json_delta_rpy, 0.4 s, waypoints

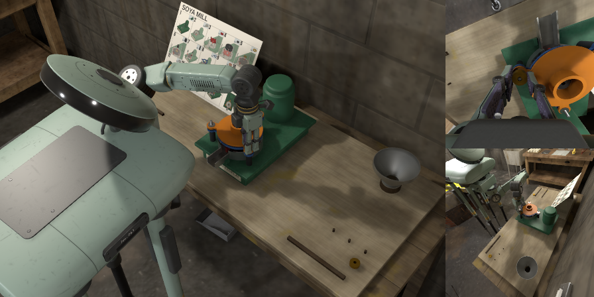R 557 -70 181, 1 -1 -100, 42 91 0, 27. Base. Camera -312 -705 1285, 53 45 -72, 61 -79 -5

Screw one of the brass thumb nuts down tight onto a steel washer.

{"arm": {"position": {"x": -1.0, "y": 0.2, "z": 0.0}, "rotation": {"roll": 0.5, "pitch": 0.1, "yaw": -55.6}, "grip": 0.00}, "base": {"forward": 0.0, "left": -0.2, "turn_left": 0.0}}
